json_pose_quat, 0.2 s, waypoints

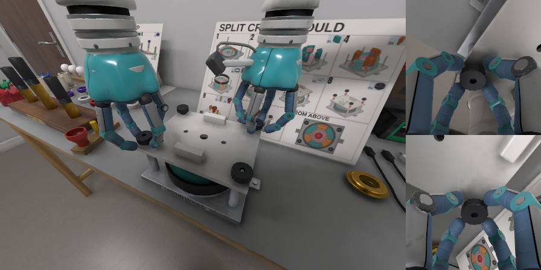R 385 -105 105, 0 -1 -100, 78 -62 0, 32, tips 0 -23 123, 23 0 123, 0 23 123, -23 0 123. L 344 100 104, 0 -1 -100, 81 -59 0, 33, tips 0 23 123, 23 0 123, 0 -23 123, -23 0 123. Base. Head 0 38. Camera 163 0 250, 78 0 -62, 0 -100 0
{"right": {"position": [0.385, -0.105, 0.105], "rotation": [0.002, 0.901, 0.434, -0.002], "gripper": 0.032, "thumb": [0.000, -0.023, 0.123], "index": [0.023, 0.000, 0.123], "middle": [0.000, 0.023, 0.123], "ring": [-0.023, 0.000, 0.123]}, "left": {"position": [0.344, 0.100, 0.104], "rotation": [0.003, 0.891, 0.454, -0.002], "gripper": 0.033, "thumb": [0.000, 0.023, 0.123], "index": [0.023, 0.000, 0.123], "middle": [0.000, -0.023, 0.123], "ring": [-0.023, 0.000, 0.123]}, "base": [0.000, 0.000, 0.000], "head": [0.002, 0.667]}

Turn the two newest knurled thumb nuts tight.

{"right": {"position": [0.386, -0.105, 0.106], "rotation": [0.003, 0.775, 0.632, -0.002], "thumb": [0.000, -0.022, 0.123], "index": [0.024, 0.000, 0.123], "middle": [0.000, 0.022, 0.123]}, "left": {"position": [0.345, 0.100, 0.104], "rotation": [0.001, 0.758, 0.653, -0.005], "gripper": 0.032}}
